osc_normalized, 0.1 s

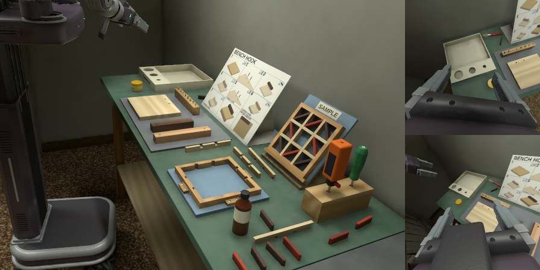R 336 -48 383, 46 75 -48, 83 -55 -7, 94. L 343 399 325, 70 0 -71, -20 -96 -20, 94. Base. Camera 322 -1423 637, 19 87 -45, 98 -18 6

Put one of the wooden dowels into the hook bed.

[0.000, 0.000, 0.000, 0.000, 0.000, 0.000, -1.00, 0.000, 0.000, 0.000, 0.000, 0.000, 0.000, -1.00, 0.021, 0.057, -0.010]
